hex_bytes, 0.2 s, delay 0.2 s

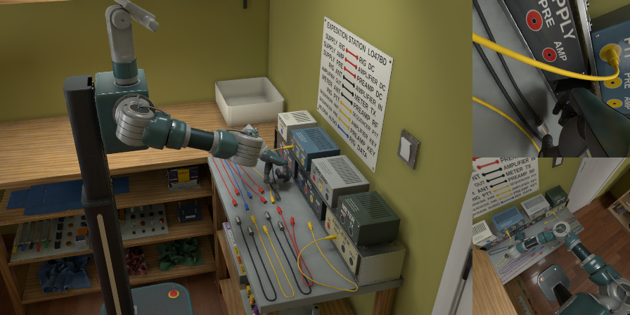R 150 1008 1499, 9 86 -50, 98 2 20, 23, tips 16 19 107, 17 71 108, 7 44 74, -10 40 66, -22 39 59. Base. Camera 1031, -1 51 86, 100 1 0

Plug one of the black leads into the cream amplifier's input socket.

7F38017FA8097E3803D138078117FB800800800800800800800800800800800800800800800
